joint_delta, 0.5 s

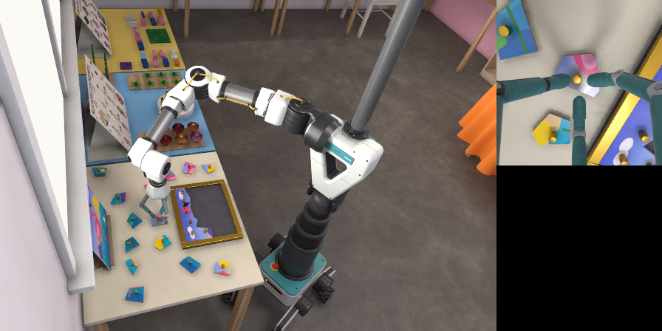R joints 98 70 -114 90 -88 71 56, 498 -415 43, -1 1 -100, -80 60 1, 22, tips 0 -17 199, 15 9 199, -15 9 200. Torso joints 329. Base. Camera 1061 311 1328, -58 -39 -72, -67 72 16

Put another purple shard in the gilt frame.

R493499499493496489487499t500500500i500500500m500500500 B500500500
